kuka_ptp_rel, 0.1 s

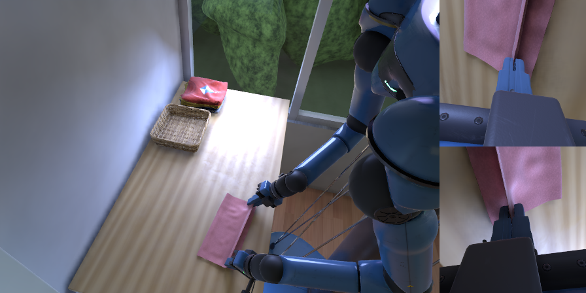R joints -55 -29 105 -32 -53 -19, 300 -68 23, 59 10 -80, 81 -6 59, 6. L joints 5 -36 108 22 -40 -115, 315 184 22, 57 -18 -80, -81 6 -59, 2. Torso joints 767. Base. Camera 264 551 1036, 18 -64 -75, -95 -31 3

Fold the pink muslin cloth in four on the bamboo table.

R: PTP_REL {A1 0.27, A2 -0.40, A3 0.22, A4 -0.05, A5 0.98, A6 -0.31}
R: GRIP(21.0)
L: PTP_REL {A1 -0.07, A2 -0.09, A3 0.24, A4 -0.12, A5 -0.11, A6 0.18}
L: GRIP(13.7)
